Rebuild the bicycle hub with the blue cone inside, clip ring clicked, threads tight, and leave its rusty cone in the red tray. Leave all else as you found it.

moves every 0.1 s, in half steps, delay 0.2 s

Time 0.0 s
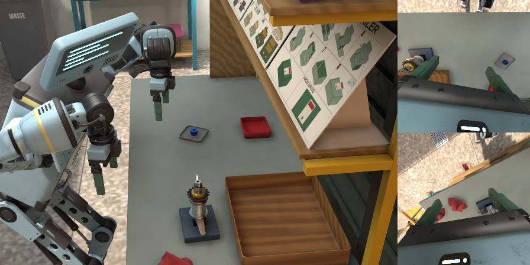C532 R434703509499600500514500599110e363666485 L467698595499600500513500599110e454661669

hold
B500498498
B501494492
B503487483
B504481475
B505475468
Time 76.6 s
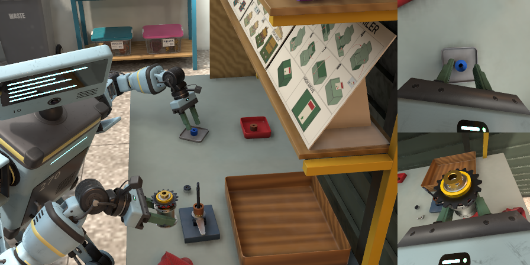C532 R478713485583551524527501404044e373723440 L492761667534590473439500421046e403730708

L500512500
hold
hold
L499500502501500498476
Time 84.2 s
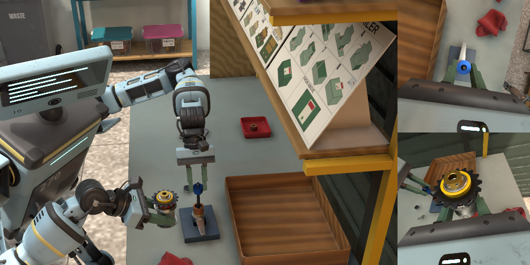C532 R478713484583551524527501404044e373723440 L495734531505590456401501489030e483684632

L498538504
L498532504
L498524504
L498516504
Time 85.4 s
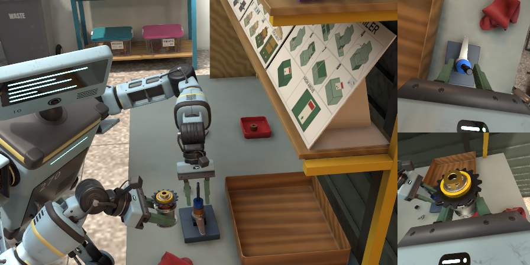C532 R478713485583551524527500404044e373723440 L495745532505590457401500489046e484688632

hold
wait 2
L498484499
L498468499e495480497
L499452502
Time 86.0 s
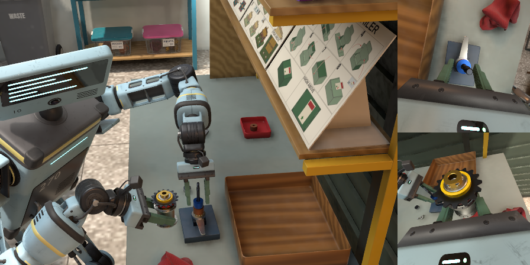C532 R478713485583551524527500404044e373723440 L495744531505590457401500489046e484688632

L499444502
L499438502
R499496502 L497438501
R503494512 L499434502
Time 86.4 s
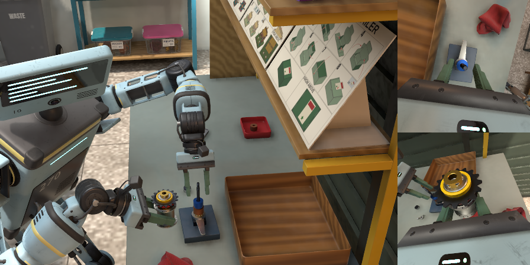C532 R478713485583551524527500404044e373723440 L495732532505590457401500489046e482683632

R509492527 L498434504501496503500
R520490550 L495444524506476512500e485464508
R529488569 L491462547509452522497
R533486583 L487490569515430529500
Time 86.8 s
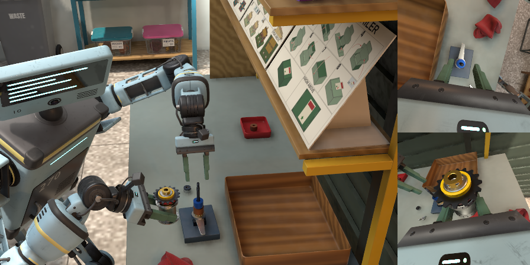C532 R481712490583551524527501404044e378722442 L494719533504591459402497482046e480677632

R533486587 L482518584519414534500
R533490587 L481540591522406533500
R536490586 L481554591524404529500e497510543
R536494586 L482570589524404525500e498514541
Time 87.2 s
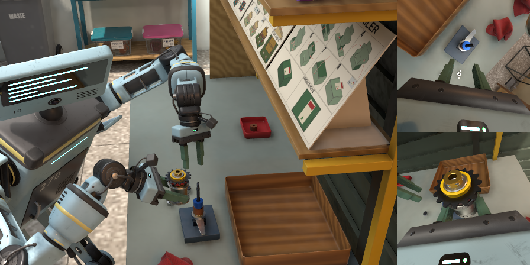C532 R488710508583551523527500404044e392720451 L491721550504596474432483429043e477673641

R535498588 L483582587522404519497e500520538
R532504582 L482590578520410514500e501524534
R528508571 L485594568518424509500
R519518549 L490588548515446505500
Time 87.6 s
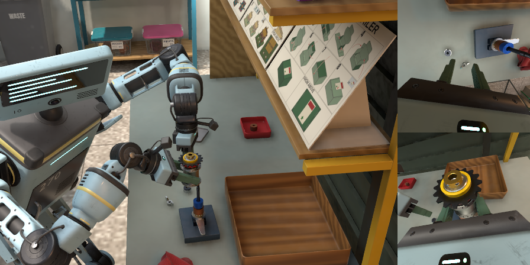C532 R496710527583550523527500404044e405718462 L487738569501600492496492400040e477677650

R509524527 L492576530510466503500
R502522510 L496556513504482500500
R499514502 L498534504
R497504501 L499514502
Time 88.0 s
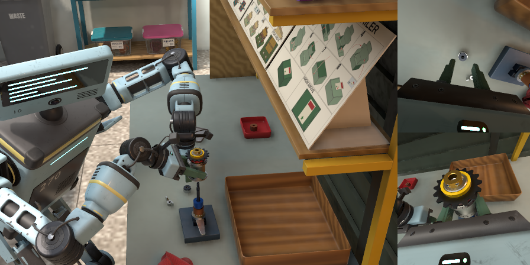C532 R499715534583550523527500404044e409720467 L485755576500600500525500403040e479682652

hold
hold
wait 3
R500510500 L500514500
R500524500 L500530500501500503500
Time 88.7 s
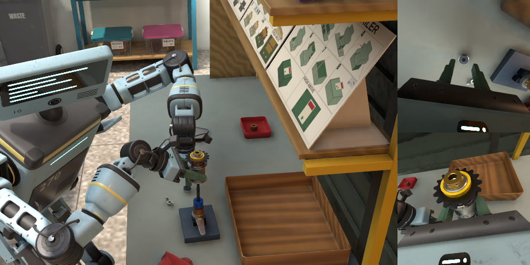C532 R499716534583550524527500404044e409721467 L485757576501600500525500403040e479683652

R500540500 L498542499
R498546499 L500542500e506510492
R497544501 L500532500
R497534501 L500520500501498498481
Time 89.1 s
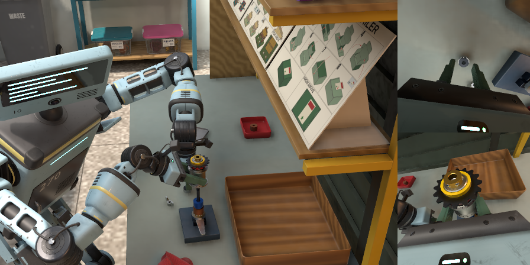C532 R499723534583550524527500404044e407726466 L485763576499600500525500403040e481686650

R497530501
R498528499 L498504499500500500500
R500528500 L498500499
R500528500
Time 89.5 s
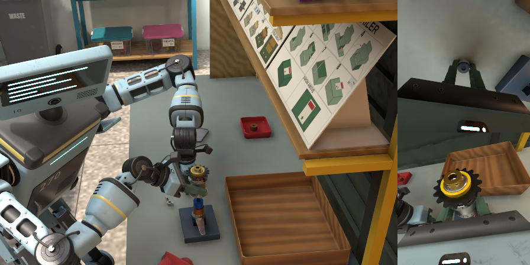C532 R499731534583550524527500404044e405731466 L485767576500600501526501404024e481687649

R498528499 L499500502500500500494
R498526499
R498526499
R498528499
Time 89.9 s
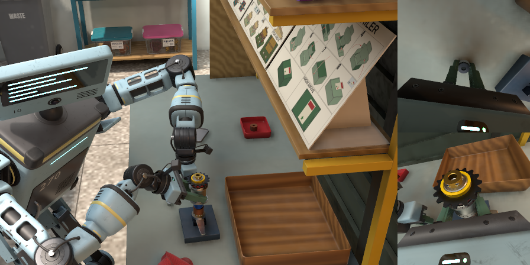C532 R499738534583550524527500404044e404734466 L485767576500600500526500403024e481687649

R498528499
R499528502
R500524500e494522504
R498520499
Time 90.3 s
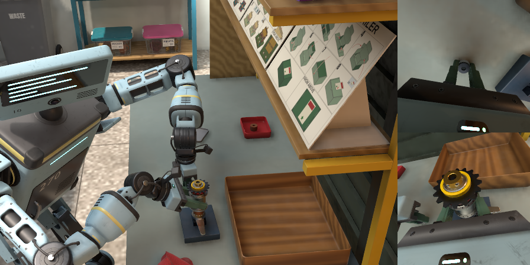C532 R499745534583550524527500404044e402738466 L485767576500600500526500403024e481687649

R497516501
R497510501
hold
R498500499
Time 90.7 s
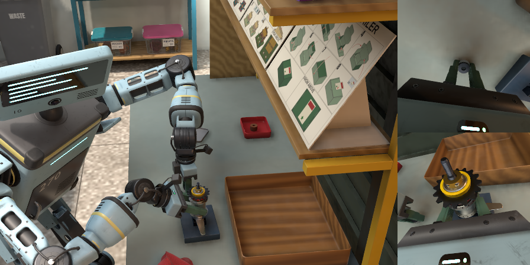C532 R499750534583550524527500404044e401741467 L485767576500600500526501403024e481687649

hold
hold
R500502500500500500526 L500488500
R500500500 L501470498
L501440494
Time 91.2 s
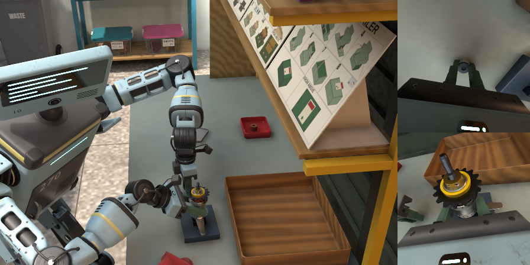C532 R499750534583550524527500404053e401741467 L485765576500600500526501403024e481687649

L502416487500498500500
L506400474500494500500e487454489
R498500499 L507396461500490500500e488448470
R487494496 L510398447500486500500e491454454
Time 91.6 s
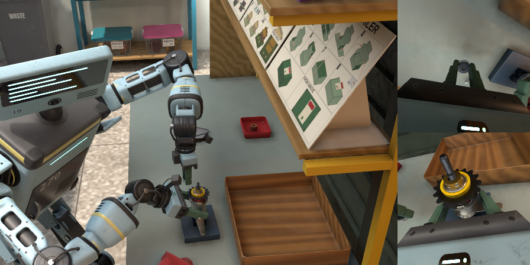C532 R499749534583550524527500404070e401741467 L486750573500600500528500404024e479680649

R472484493 L513404435500482500500e499472442
R451470486 L516412426500480500500e501478429
R438458477 L519420418500480500500
R440452462 L518432411500478500500
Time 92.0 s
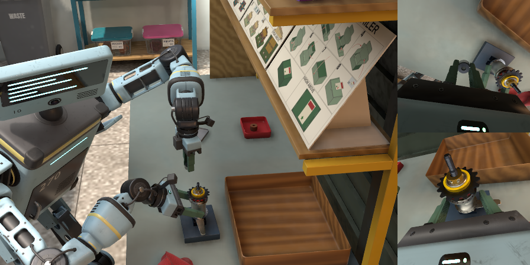C532 R493746533583550524527500404070e399740463 L489729560500600500540500408024e478672637

R452448443499504502500 L519442405500476500500
R472442420499506502500 L520462408498476499500
R487438403500508500500 L520484417498478499500
R498438393500508500500 L514510443499484497500
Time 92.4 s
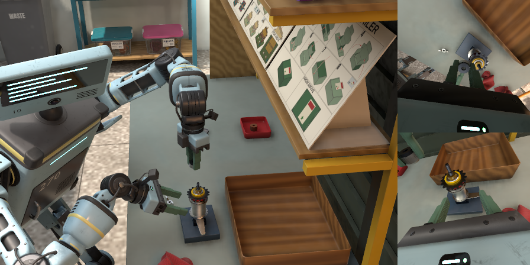C532 R483733518584550521524500403070e390734453 L494717538499600500557501418024e475668615

R504438391500508500500 L508526469
R507440393500510500500 L505528489500498500500
R509442398500510500500 L503520499500498500500
R508452409500508500500
